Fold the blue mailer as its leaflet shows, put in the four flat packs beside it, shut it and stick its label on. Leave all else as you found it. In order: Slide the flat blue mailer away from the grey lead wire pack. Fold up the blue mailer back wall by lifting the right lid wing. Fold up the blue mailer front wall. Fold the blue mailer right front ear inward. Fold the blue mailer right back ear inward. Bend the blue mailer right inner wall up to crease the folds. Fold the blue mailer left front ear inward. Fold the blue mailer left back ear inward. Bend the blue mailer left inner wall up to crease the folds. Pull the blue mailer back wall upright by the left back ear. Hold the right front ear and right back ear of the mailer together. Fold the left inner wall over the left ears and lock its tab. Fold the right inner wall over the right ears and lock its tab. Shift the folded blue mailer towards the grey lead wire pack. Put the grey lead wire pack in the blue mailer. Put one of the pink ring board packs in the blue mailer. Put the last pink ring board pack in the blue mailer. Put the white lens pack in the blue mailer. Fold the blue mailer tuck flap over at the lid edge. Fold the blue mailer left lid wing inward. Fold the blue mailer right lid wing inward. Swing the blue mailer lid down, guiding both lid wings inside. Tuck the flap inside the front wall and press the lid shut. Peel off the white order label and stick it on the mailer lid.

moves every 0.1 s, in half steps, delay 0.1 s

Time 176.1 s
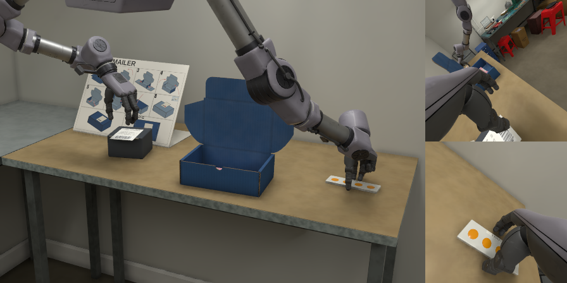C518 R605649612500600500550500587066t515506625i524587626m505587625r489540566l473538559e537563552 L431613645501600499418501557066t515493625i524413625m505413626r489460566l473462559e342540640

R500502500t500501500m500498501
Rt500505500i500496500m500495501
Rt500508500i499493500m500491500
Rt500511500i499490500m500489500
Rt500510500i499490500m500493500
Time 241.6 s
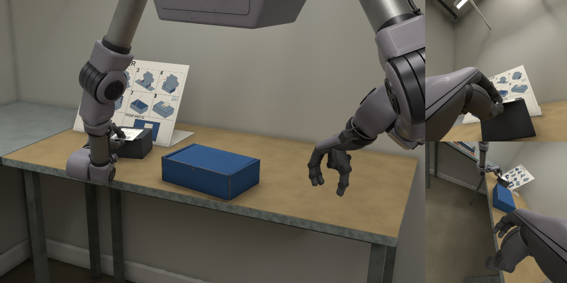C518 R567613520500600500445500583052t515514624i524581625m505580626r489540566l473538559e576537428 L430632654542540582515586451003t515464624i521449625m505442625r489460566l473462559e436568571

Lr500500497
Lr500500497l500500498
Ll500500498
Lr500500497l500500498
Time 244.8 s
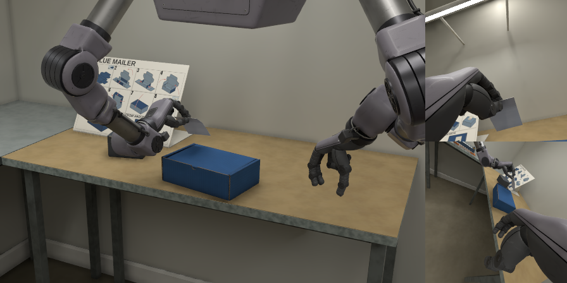C518 R567613520500600500445500583052t515514624i524581625m505580626r489540566l473538559e576537428 L485605620564540565499586448000t515460623i521450625m505447624r488457556l472459551e431553524

L574506453499514497500
L562504460498512499500
L544504471500510500500
L524504483500508500500
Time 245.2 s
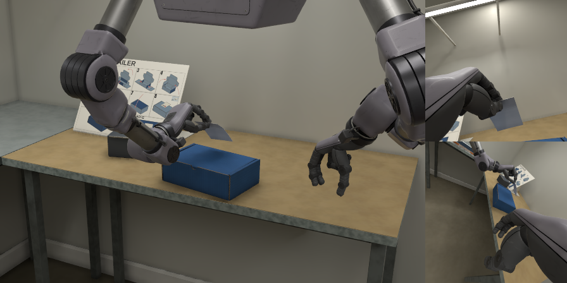C518 R567613520500600500445500583052t515514624i524581625m505580626r489540566l473538559e576537428 L499606610570540560495586448000t515460623i521450625m505447625r488457556l472459551e442555517

Lt501491497i499508497m500502499
Lt501493498i499507497m500501500
L500500500
L501502498
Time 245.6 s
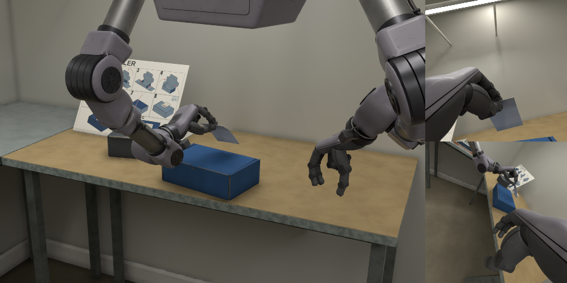C518 R567613520500600500445500583052t515514624i524581625m505580626r489540566l473538559e576537428 L502606608571540558494586449000t515460623i521450625m505447625r488457556l472459551e444555516

L504512497504504505500
L505524496506506510500
L501532494504504509500
L497538492503502504500
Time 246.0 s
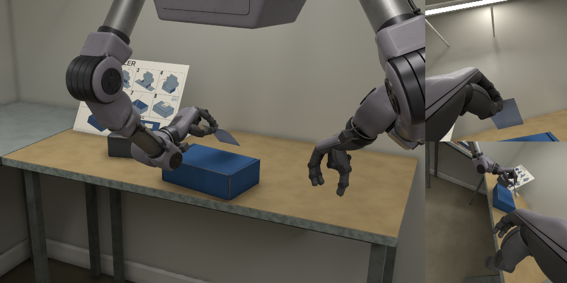C518 R567613520500600500445500583052t515514624i524581625m505580626r489540566l473538559e576537428 L503609608571541557490587451000t515460624i521450625m505446625r488457556l472459551e444556518

L493540487
L490538485500500500500
L487536482
L490534484
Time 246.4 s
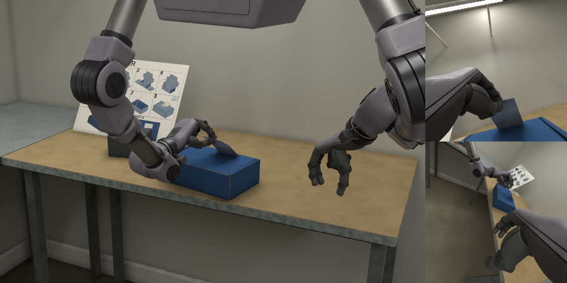C518 R567613520500600500445500583052t515514624i524581625m505580626r489540566l473538559e576537428 L502617605571541557488587452000t515460624i521450625m505446625r488457556l472459551e445559521

L493534487
L492532489
L493528492
L494524495
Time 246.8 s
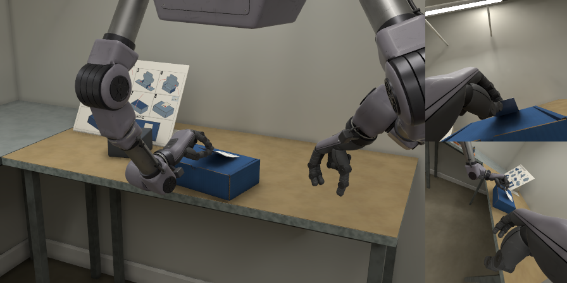C518 R567613520500600500445500583052t515514624i524581625m505580626r489540566l473538559e576537428 L500623602571541557488587452000t515460624i521450625m505446625r488457556l472459551e447561523

L497520496
L499514497
hold
hold
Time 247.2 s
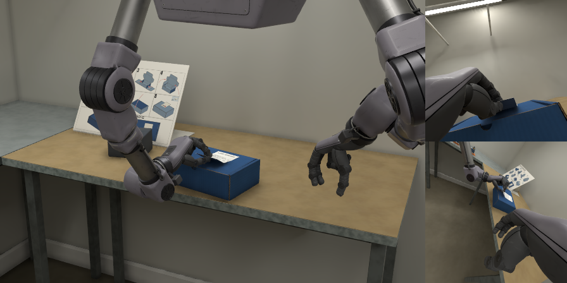C518 R567613520500600500445500583052t515514624i524581625m505580626r489540566l473538559e576537428 L499628601571541557488587452000t515460624i521450625m505446625r488457556l472459551e448563526

hold
L499496502490508515500t501496499i500504499m500501500
L500492504481514528500t501500500i500501500m500501500
L499488506476518537500t500501500i500499500m500499500
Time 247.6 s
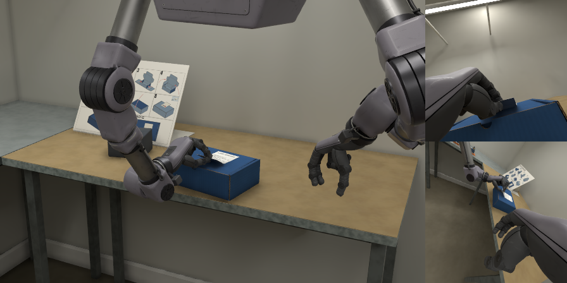C518 R567613520500600500445500583052t515514624i524581625m505580626r489540566l473538559e576537428 L499628601571545555484585450000t515460624i521450625m505446625r488457556l472459551e447562525

L503490506474518536500t500499500i500501500m500500499
L505490507474518536500t500499500i500500499m500499500
L506492505474518536500
L506494505476518537500t500503499i500496499m500496500
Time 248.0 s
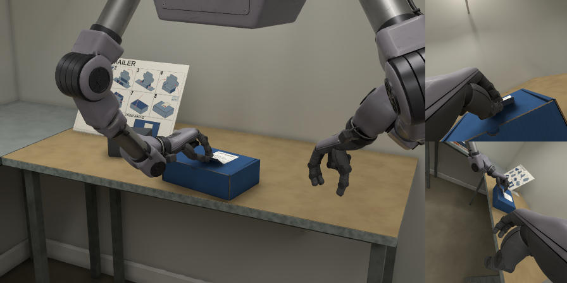C518 R567613520500600500445500583052t515514624i524581625m505580626r489540566l473538559e576537428 L499627602562570535457568440000t515462624i521449626m505446625r488457556l472459551e436555521

L508496506477518535500t500501499i500499499m500499500
L508498506478518534500t500504499i500496499m500496500
L508498506480516530500t500509500i501491500m500493500r500501504l500502503
L506498505482514526500t500507500i501493501m500495500r500502505l500501504
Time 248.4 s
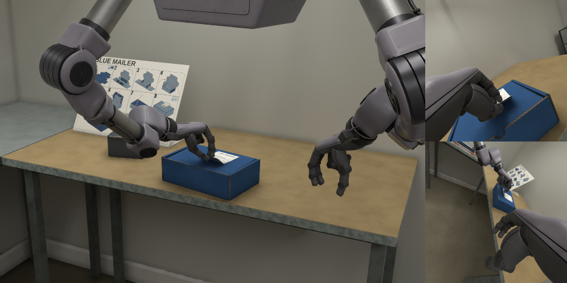C518 R567613520500600500445500583052t515514624i524581625m505580626r489540566l473538559e576537428 L500627602544588515435543438003t515463623i521447624m505444625r488457556l472459551e427552526

L507500504483512523500t500510500i501491501m500494500r500502506l500501504
L508502502483512520500t500512500i501492501m500493500r500501505l500501505
L508504502482514522500t500509501i500495501m500496500r500501505
L506506501479516527500t500510500i500495500m500495500l500501504
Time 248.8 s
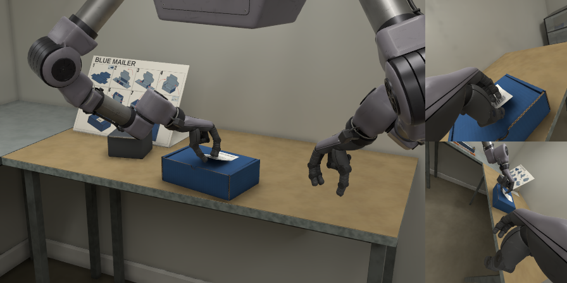C518 R567613520500600500445500583052t515514624i524581625m505580626r489540566l473538559e576537428 L501627603529596502424524440023t515474623i522436625m505436625r489459562l473461555e416551541

L505508503476516533500t500508500i500496500m500496500
L507510504474516536500t500510500i501493500m500493500r500500501
L506510501474516536500t500507500i500496500m500496500r500500501
L501504498483508523500t500508500i501495500m500494500
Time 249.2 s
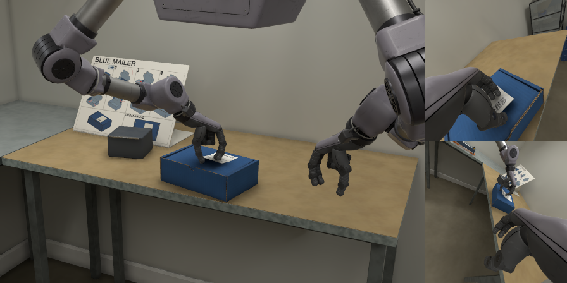C518 R567613520500600500445500583052t515514624i524581625m505580626r489540566l473538559e576537428 L502629603507599485415498447038t515483623i523430625m505430625r489460565l473462559e414553558

L497500496492500511500t500500501i500496500m500495501
L494500495t500500501i501494500m500491501
L494500495498496504500t500497501m500492501
L495500493t500502500i501494500m500489500
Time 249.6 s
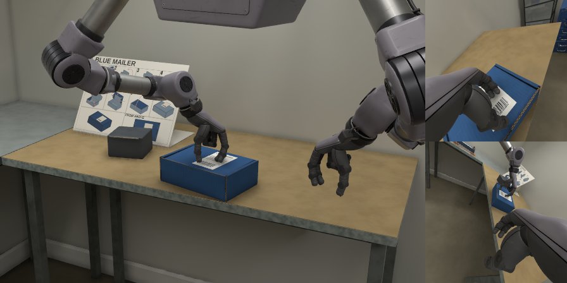C518 R567613520500600500445500583052t515514624i524581625m505580626r489540566l473538559e576537428 L501629602496598478415485450049t515488624i523424625m505425625r489460566l473462559e417556561

L495502493499496502500t499500500i500497500m500492500
L496502495t500504500i500495500m500489500
L496500495497498501500t500503500i500496500m500489501
hold
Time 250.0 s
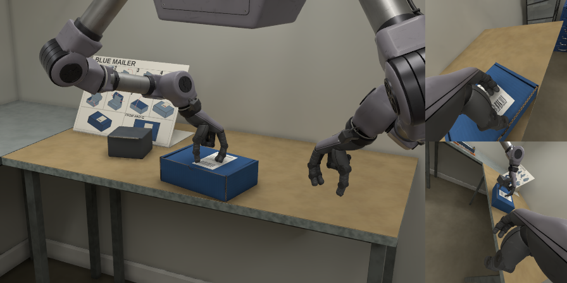C518 R567613520500600500445500583052t515514624i524581625m505580626r489540566l473538559e576537428 L500628601495597478416484448056t515489625i524419625m505417624r489460566l473462559e416555561

Lm500492501
Li500499500
Lm500494501
Lm500495501
Lm500496501
L500500500500500500500t500502500i500498500m500494501
L500490500502498496500
L503480504505498494500
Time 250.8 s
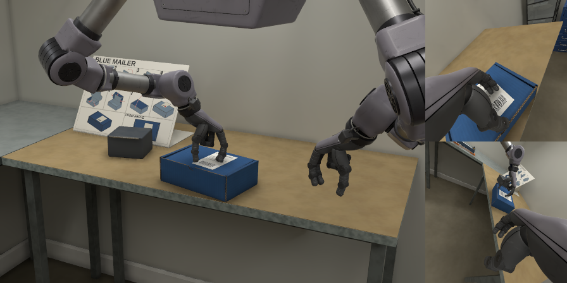C518 R567613520500600500445500583052t515514624i524581625m505580626r489540566l473538559e576537428 L500628601495597477417483447063t515492624i524415625m505412625r489460566l473462559e415555561

L509474518509498491500m500501500
L515480535511496488500m500505500
L519496541512496486500
L515512535512496486500m500504500
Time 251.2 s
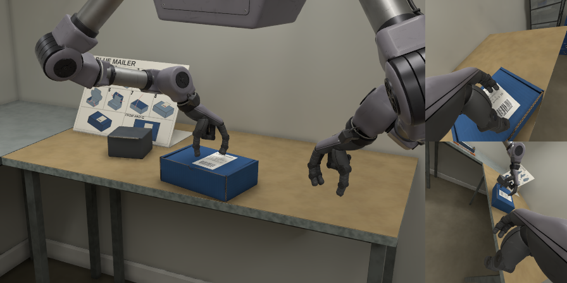C518 R567613520500600500445500583052t515514624i524581625m505580626r489540566l473538559e576537428 L502624605501598483417491445067t515493624i524413625m505409626r489460566l473462559e413552564

L509522518510498489500
L502524505507498490500
L498522499
L498520499
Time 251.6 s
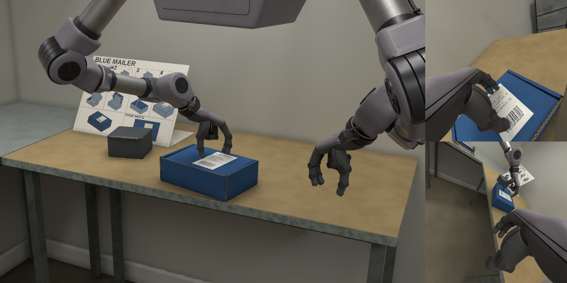C518 R567613520500600500445500583052t515514624i524581625m505580626r489540566l473538559e576537428 L504627610510599489418502443065t515493624i524413625m505413626r489460566l473462559e415554562

L500516500
L500514500
L498512499
Lm500498501
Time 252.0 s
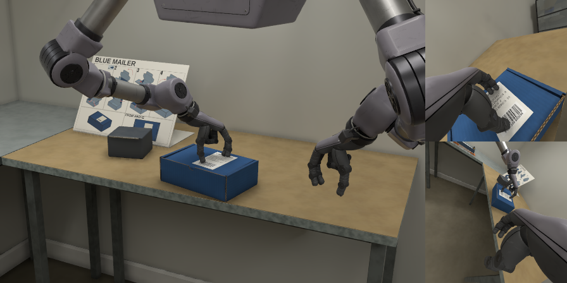C518 R567613520500600500445500583052t515514624i524581625m505580626r489540566l473538559e576537428 L504630610511599490418504443065t515493624i524413625m505414625r489460566l473462559e417556559

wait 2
Lm500497501
hold
Lm500496502
hold
L496506498m500496502
L496490498m500495502
L495466497499502502500
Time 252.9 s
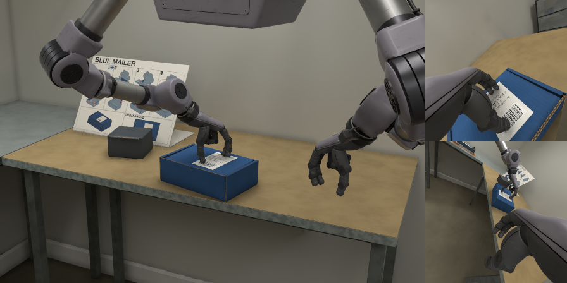C518 R567613520500600500445500583052t515514624i524581625m505580626r489540566l473538559e576537428 L504630610512599491418504443065t515493624i524413625m505414625r489460566l473462559e417556559

L488436501499512502500m500499500
L474420502499522502500m500502499
L449428503499530502500m500503499
L428442499498536499500
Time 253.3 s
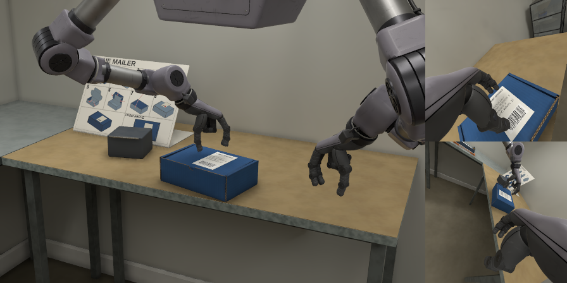C518 R567613520500600500445500583052t515514624i524581625m505580626r489540566l473538559e576537428 L502619610510599490414503449066t515493624i524413625m505411626r489460566l473462559e408547569

L422458498498536499500
L426466500498534499500
L439474500500526500500
L456482502501518498500
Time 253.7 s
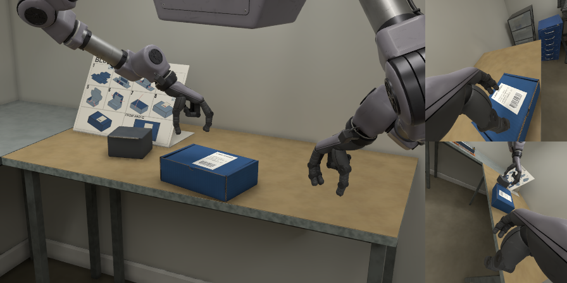C518 R567613520500600500445500583052t515514624i524581625m505580626r489540566l473538559e576537428 L487609609507599487404503473065t515494624i524413625m505413625r489460566l473462559e395521590

L466488500500514500500
L477498501502508501500
hold
L498502499500500500500
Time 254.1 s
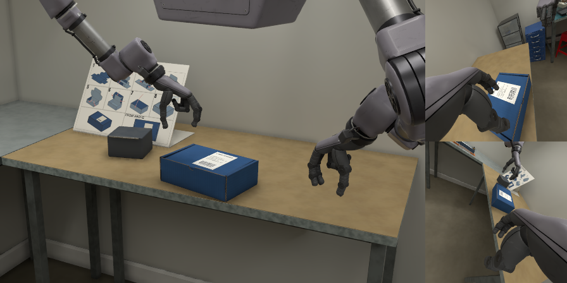C518 R567613520500600500445500583052t515514624i524581625m505580626r489540566l473538559e576537428 L479606610506599486402503483065t515494624i524413625m505413625r489460566l473462559e395507600

hold
hold
hold
hold
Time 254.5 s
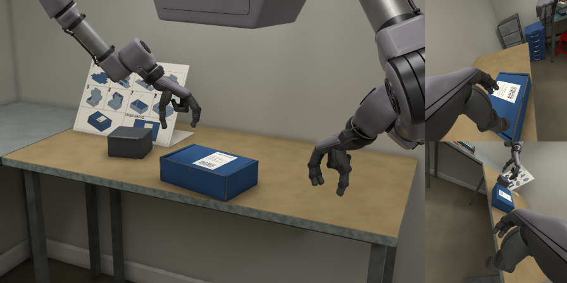C518 R567613520500600500445500583052t515514624i524581625m505580626r489540566l473538559e576537428 L479606610506599486402503483065t515494624i524413625m505413625r489460566l473462559e395507600

hold
hold
hold
hold
